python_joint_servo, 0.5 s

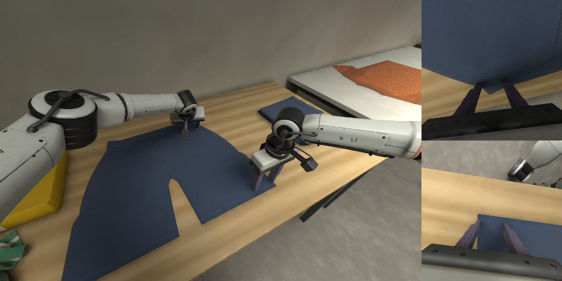R joints 86 33 -101 96 -95 77 -148, 464 -140 815, 0 1 -100, -53 85 0, 61. L joints 86 11 -114 48 -110 51 -113, 736 168 819, 54 14 -83, -24 97 0, 62. Torso joints 341. Base. Head 6 45. Camera 150 8 1313, 71 7 -70, 10 -100 0
right.servo_j([1.499, 0.581, -1.768, 1.683, -1.655, 1.338, -2.580])
right.gripper.move(0.061)
left.servo_j([1.497, 0.189, -1.984, 0.842, -1.918, 0.887, -1.967])
left.gripper.move(0.062)
torso.move(0.341)
base.move(0.000, 0.000, 0.000)
head.move(0.098, 0.781)

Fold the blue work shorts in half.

right.servo_j([1.497, 0.577, -1.769, 1.676, -1.656, 1.338, -2.583])
left.servo_j([1.495, 0.186, -1.985, 0.838, -1.918, 0.885, -1.968])
